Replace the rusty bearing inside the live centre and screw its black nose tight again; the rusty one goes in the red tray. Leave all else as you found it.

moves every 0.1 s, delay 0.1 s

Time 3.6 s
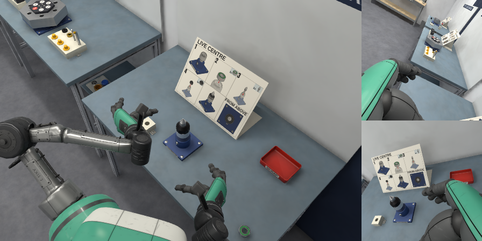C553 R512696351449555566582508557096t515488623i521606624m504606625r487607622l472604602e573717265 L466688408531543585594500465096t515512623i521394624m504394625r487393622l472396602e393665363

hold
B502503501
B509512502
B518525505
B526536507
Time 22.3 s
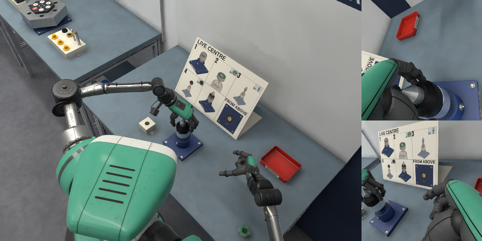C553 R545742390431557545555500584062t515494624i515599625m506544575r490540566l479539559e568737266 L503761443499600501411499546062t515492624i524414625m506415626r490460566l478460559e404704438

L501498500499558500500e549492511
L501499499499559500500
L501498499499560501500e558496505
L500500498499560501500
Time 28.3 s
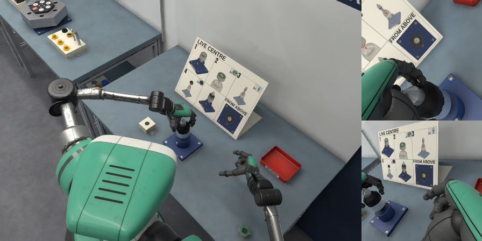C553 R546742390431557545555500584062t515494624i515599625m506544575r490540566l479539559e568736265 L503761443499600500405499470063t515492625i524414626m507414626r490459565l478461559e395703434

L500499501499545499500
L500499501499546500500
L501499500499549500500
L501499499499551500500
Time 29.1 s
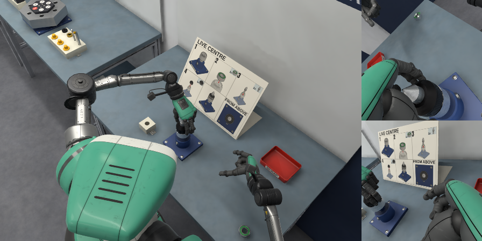C553 R546742390431557545555500584062t515494624i515599625m506544575r490540566l479539559e568736265 L503761443501600501458499591063t515492625i524414626m507414626r490460566l479461559e418702441

L501499499499560501500
L501499499500560501500e554496498
L500500499500559502500
L500500498501557502500e539495493
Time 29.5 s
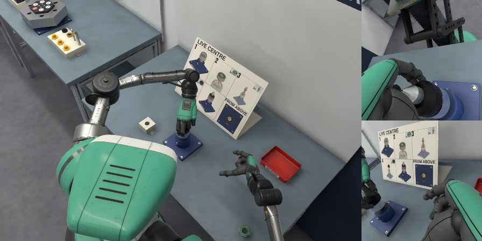C553 R546742390431557545555500584062t515494624i515599625m506544575r490540566l479539559e568736265 L503761443501600500539500592063t515492625i524414626m507414626r490460566l479461559e438701441

L500500498500538502500
L500499499500517501500
hold
hold
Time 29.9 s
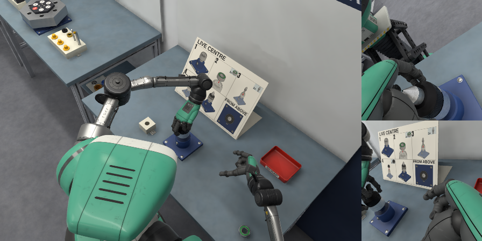C553 R546742390431557545555500584062t515494624i515599625m506544575r490540566l479539559e568736265 L503761443500600500568500573063t515492625i524414626m507414626r490460566l479461559e444700440

L500500500500498501500t500499500i500501500m500503500
L500500500500496500500t500493500i500506500m500508500
L500500500500494500500t500489500i500511500m500512500
L500499500501490500500t500489500i500511500m500506500
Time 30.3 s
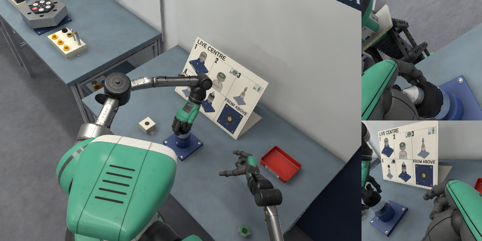C553 R546742390431557545555500584062t515494624i515599625m506544575r490540566l479539559e568736265 L503761443500600499565500576053t515487625i524419626m507419626r490460566l479461559e444700440

L500499501501473500500t501492499i499502499m500505498r500500499e485500503
L500499501500454499500t503476495i498509498m499513495r500500497l500500498
L500499502500443499500t504461488i498517496m499520493e458500505
L499498501500440499500t504461488i498520496m499521493r500500497l501500497
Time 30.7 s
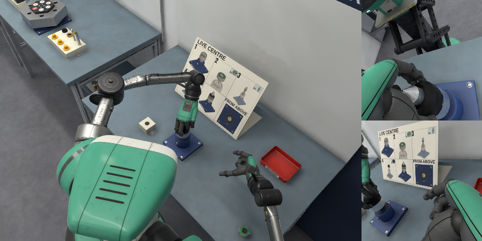C553 R546742390431557545555500584062t515494624i515599625m506544575r490540566l479539559e568737265 L503761443500600501517499599050t515484624i524419625m506420625r490460564l479461558e434701441

L499498501500439499500t504459487i498524496m500525493r500500497
L500498501499439499500l501499498e444503496
L500498501499440499500r500500497l500500498
L500499501500441499500i497523495l500500498
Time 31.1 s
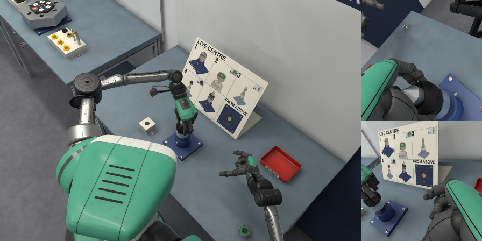C553 R546742390431557545555500584062t515494624i515599625m506544575r490540566l479539559e568736265 L503761443499600500438499578049t515485625i525420626m507421625r490460561l479460555e412702440

L499499501500444499500t503460487i497522496m499523493r500499497l500500498e455502488
L499499501500447499500t503462488i497520496m499522493r500499497l500499498
L500499501501450499500t502464489m499521494l500499498
L500499501501452499500t502465490i497519497r500499498l500499498
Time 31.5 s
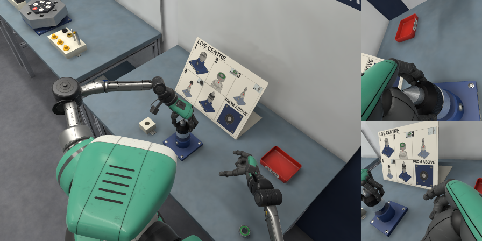C553 R546742390431557545555500584062t515494624i515599625m506544575r490540566l479539559e568736265 L503761443499600500401499515049t516485625i525420625m506421625r490459558l478459552e398703435

L500499501500454499500t502465490m500520494
L500499502500453499500i497518497r500499499l500499499
Re500500501 L500499502501452500500e509500504
L501499502501449500500
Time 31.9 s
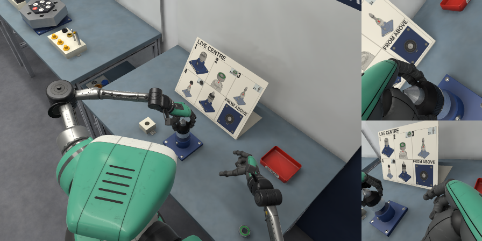C553 R546742390431557545555500584062t515494624i515599625m506544575r490540566l479539559e568736265 L503761443499600499413499451050t516486625i524420626m507421625r490459556l478458551e396704435

L501498501501445499500m499519495r500498499
L501498501501442499500
L501498501501441500500
L501498501500440500500e563481508
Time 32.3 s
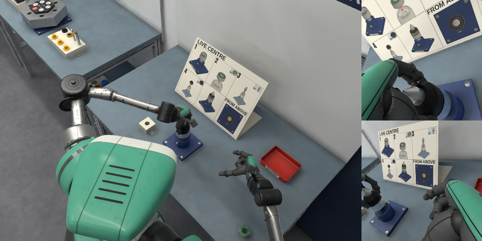C553 R545742390431557545555500584062t515494624i515599625m506544575r490540566l479539559e568736265 L503761443500600499473499404050t516487624i524422626m506422626r490457556l478458551e413700440

L501498501500440500500t501464491i498516497m500517495
L501498500501440501500t502465491e557486499
L501498500500441501500i498515497e555480493
Re499502500 L501497500500453501500t504466491e540476490
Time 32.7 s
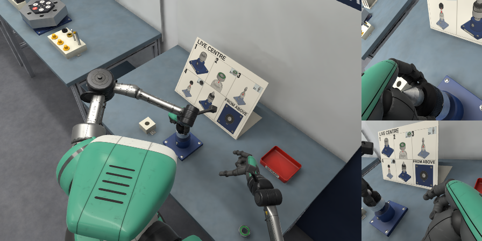C553 R546742390431557545555500584062t515494624i515599625m506544575r490540566l479539559e568736265 L503761443501600500553499415050t512486624i524422625m506421626r490457556l478458551e435693440

L501497500500475501500
hold
L500497500t507466491
hold
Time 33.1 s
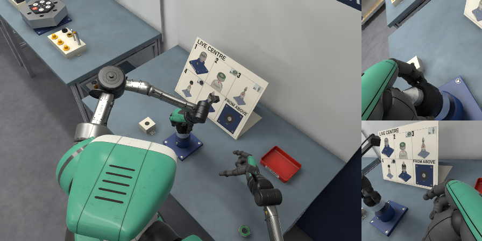C553 R545742390431557545555500584062t515494624i515599625m506544575r490540566l479539559e568737266 L503761443500600500570500429050t512486624i524422625m506421626r490457556l478458551e441690438

L500500500500500500500t507464491i498516497m500519494
hold
hold
hold
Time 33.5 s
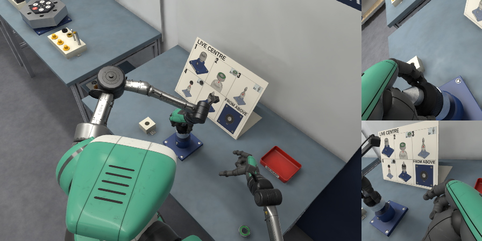C553 R545742390431557545555500584062t515494624i515599625m506544575r490540566l479539559e567737266 L503761443500600501570500429050t513486624i524421625m506421626r490457556l478458551e441690438

L500500500500500500500
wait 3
L501498500499501500500t504474495i498512498m500513496
L501497500499503501500t501492499i500503499m500504499
L501497500499505501500t500501500i500499500m500499500
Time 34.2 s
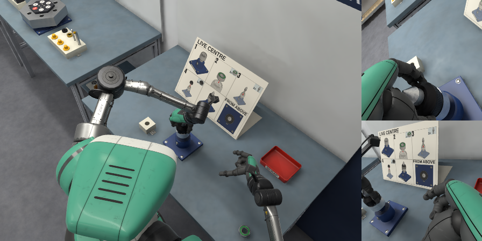C553 R546742390431557545555500584062t515494624i515599625m506544575r490540566l479539559e567737266 L503761443501600500570500428050t514486624i524421625m506421626r490457556l478458551e440690438

L501497500500510500500t500501500i500499500m500499500
L500498500500528500500t500502500i500498500m500498500
L499499500500546500500t500502500i500498500e465498503
L499500500500557501500t500506500i500494500m500495500r500501502l500501501
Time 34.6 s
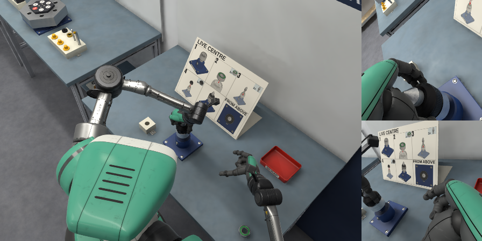C553 R546742390431557545555500584062t515494624i515599625m506544575r490540566l479539559e567737266 L503760443500600500548500412056t514489624i524419625m506418626r490457556l478458551e433690439

L499500500500559501500t501506500r500502504l500502504e445507501
L499501500500560501500t501502500i500498500m500497499r500503505l501503504
L499501500499559500500t501499500r500501506l501501505
L499501500499559500500
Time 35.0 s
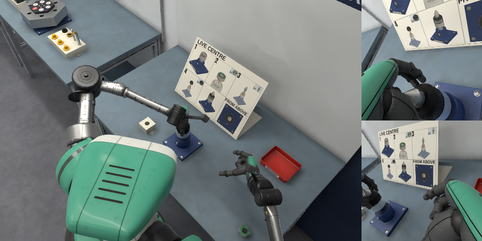C553 R546742390431557545555500584062t515494624i515599625m506544575r490540566l479539559e567737265 L503760443499600500468500405065t514494624i524414625m506414626r490459560l478461555e410695438

L499501501500557500500r500500504l500500503
L499501501500553500500t500499500
L499501501499549500500r500500502l500500502
L500500500499547499500r500500502
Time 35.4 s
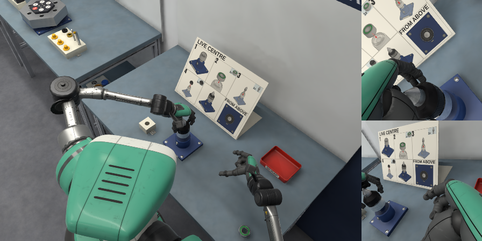C553 R545742390431557545555500584062t515494624i515599625m506544575r490540566l479539559e567737265 L503760443498600501411499455063t515492624i524415625m506414625r490460565l478461558e396702434

L500499501499546499500
L500500501499546499500
L500499500498547499500
L501499499498550500500
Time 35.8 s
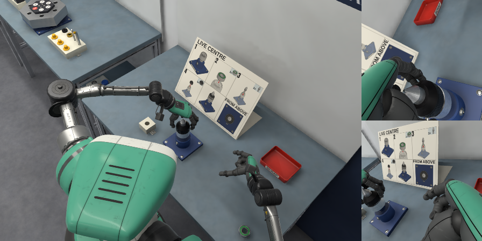C553 R545742390431557545555500584062t515494624i515599625m506544575r490540566l479539559e567737266 L503760443499600501402499518063t515492624i524415625m506414625r490460566l478461559e399703435

L501499500499553500500
L501499500499556500500e546495513
L501499499499558500500
L501499499499559500500e557494508
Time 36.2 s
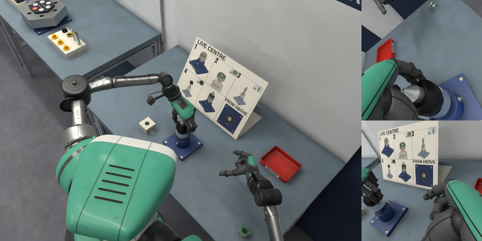C553 R545742390431557545555500584062t515494624i515599625m506544575r490540566l479539559e568737266 L503760443500600501440499580063t515492624i524415625m506414625r490460566l478461559e415701440

L501499499499560501500
L501499499499560501500
L501500498500559501500e551500497
L500501499500559501500
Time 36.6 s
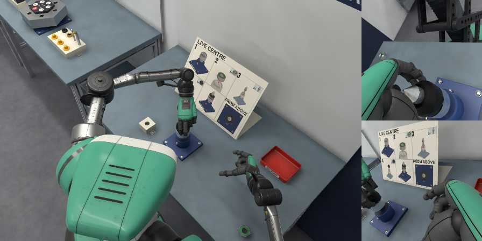C553 R546742390431557545555500584062t515494624i515599625m506544575r490540566l479539559e567737266 L503760443501600500520500598063t515492624i524415625m506414625r490460566l478461559e436701441

L500500499500549502500e533494493
L500500499500527502500
hold
hold
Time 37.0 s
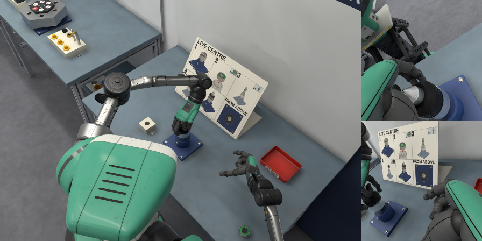C553 R546742390431557545555500584062t515494624i515599625m506544575r490540566l479539559e567737265 L503760443500600500568500573063t515492624i524415625m506414625r490460566l478461559e444699439

hold
L500500500500498500500t500495500i500505500m500505500
L500500499500497500500t500489500i500511500m500510500
L500499499500495500500t500498500i500504500m500505500
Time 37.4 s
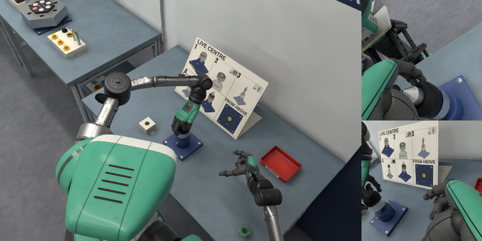C553 R546742390431557545555500584062t515494624i515599625m506544575r490540566l479539559e567737265 L503761443500600500567500574058t515490624i524417625m506417625r490460566l478461559e444699440

L500499500500490500500t501491499i499503499m500503499r500500499l501500499
L500499501500472500500t502475496i498510499m500509498r500500497l501500498
L500499501500454500500t504460489i498519497m500517495l501500497e470501505
L500498501500444499500t504461489i498520497m500518495r500500497
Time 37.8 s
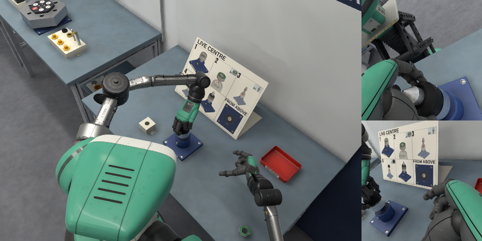C553 R546742390431557545555500584062t515494624i515599625m506544575r490540566l479539559e567737265 L503761443500600500544500590051t515485624i524419625m506419625r490459565l479461558e438700441

L500498501500441499500t504459487i498525495m499523494r500500497l500500498
L499498500500440499500l500500498e445502500
L500499500500440499500r500500497l500500498
L500499501500440499500t504459486r500500497l500499498
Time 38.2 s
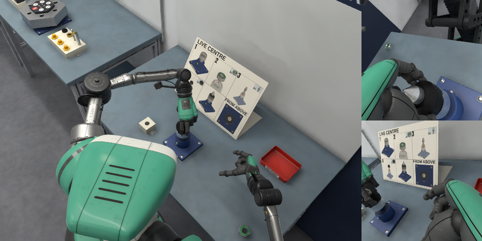C553 R546742390431557545555500584062t515494624i515599625m506544575r490540566l479539559e567737265 L503760443499600500465500594049t515485625i525420625m506420625r491460561l479460555e418701441

L500499501500441499500e448501489
L500499501500444499500i497523495m500520494r500499497l500499498
L500500501501448499500t504460487l500499498
L500500501501451500500t504461488i497522496
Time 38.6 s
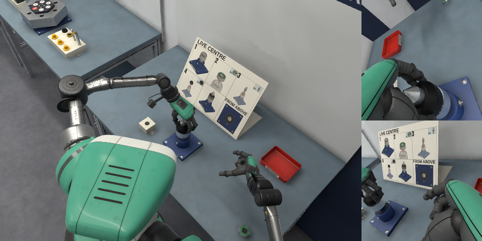C553 R545742390431557545555500584062t515494624i515599625m506544575r490540566l479539559e567737265 L503760443499600500408499539049t515485624i525420625m506421625r491459558l479459553e400702436

L500500501500453500500t503462489m500519495r499499499l500499499
L500500501500453499500t502463489i498521496m500518495r499499499
L500500501501453499500t502464489i498520496
L501499501501452500500t502464490m499517495r500499499
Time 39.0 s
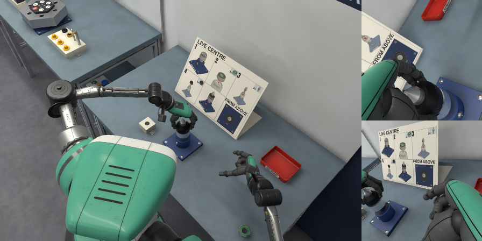C553 R546742390431557545555500584062t515494624i515599625m506544575r490540566l479539559e567737266 L503760443500600500403500474050t516485625i525420625m507421625r490458557l478458551e395704434

Re500500499 L501499501500450500500e521496509
L501499501500445499500
L501498502501441499500
L501498501501440500500e558484513
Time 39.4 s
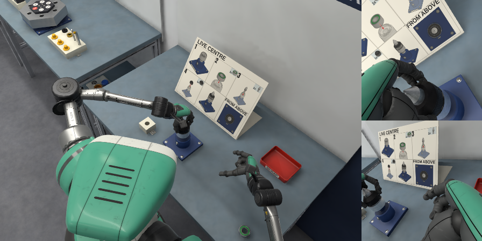C553 R545742390431557545555500584062t515494624i515599625m506544575r490540566l479539559e567737266 L503760442501600499445499417050t515486625i524421625m506421625r490457556l478458551e407701438

L501498501501440501500e561481509
L501498501501440501500
L501498501500440501500e557487499
L501498500500441501500e553479493
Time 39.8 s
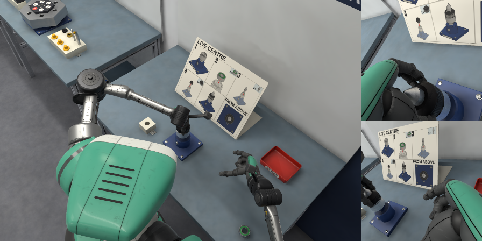C553 R546742390431557545555500584062t515494624i515599625m506544575r490540566l479539559e567737266 L503760443501600500525500403050t513486624i524421625m506421625r490457556l478458551e430696441

Re500498499 L500497500500453501500e540477490
L500497500501475501500
L500498500500492500500
Lt507463490i498518497
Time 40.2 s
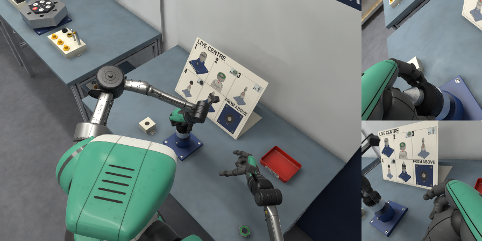C553 R546742390431557545555500584062t515494624i515599625m506544575r490540566l479539559e568736265 L503760443500600500570500429050t513486624i524421625m506421625r490457556l478458551e440690438

hold
L500500500
L500500500
hold
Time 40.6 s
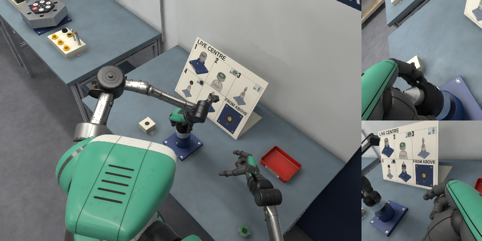C553 R546742390431557545555500584062t515494624i515599625m506544575r490540566l479539559e567736265 L503760443500600500571500429050t514486625i524421625m506421625r490457556l478458551e440690438

hold
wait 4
L500499501500501500500t504474494i498513498m500512497
L500498501500503500500t501492499i499504499m500504499
L500497501500505500500t500501500i500499500m500499500
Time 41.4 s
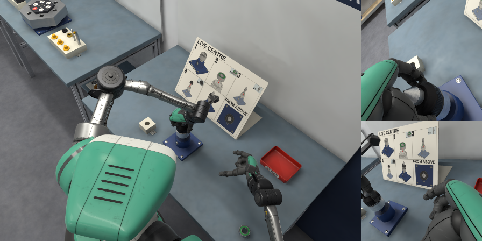C553 R546742390431557545555500584062t515494624i515599625m506544575r490540566l479539559e567736265 L503760443500600500570499428050t514486624i524421625m505421625r490457556l478458551e440690438

L501498501501510500500t500501500i501498500m500498500
L501498501501528500500t500501500i501498500m500498500
L500499501500546501500t500501500i500497500m500498500e466497503
L499500501500556501500t500506500i500494500m500494500r500501502l500501501
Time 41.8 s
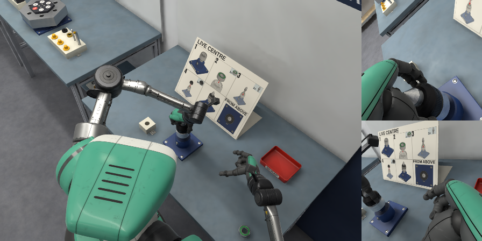C553 R546742390431557545555500584062t515494624i515599625m506544575r490540566l479539559e567736265 L504760443500600500548500412056t515489624i524418625m505419625r490457556l478458551e433689439

L498500500500559500500t500506499m501495500r500501504l501502503e445505500
L498501500500560500500t500504500i500498500m501498500l501503504
L499500500500560500500t500499500i499501500r500501506l501501505
L499501500500559500500l500501504
